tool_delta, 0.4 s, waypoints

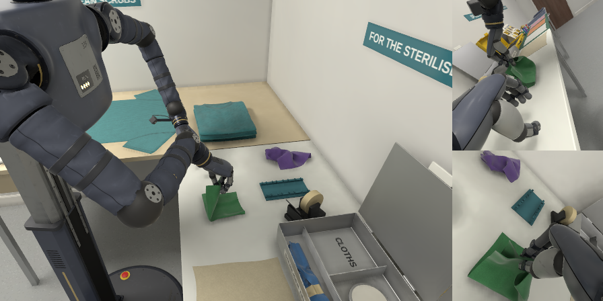R -28 667 777, -3 100 -1, 96 3 27, 0, tips 15 38 126, 21 51 126, 4 51 126, -13 47 122, -28 49 109. L -162 692 970, 14 94 -32, -39 34 85, 42, tips 15 -18 124, 21 -75 125, 4 -75 126, -13 -76 122, -28 -78 109. Base. Camera 1611, -1 56 83, 100 1 0

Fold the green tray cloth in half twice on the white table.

R499518514510500500500t501515495i499491497m500495498r500500500l500501500 L500500500t500500500m500499500l500500500 B500500500
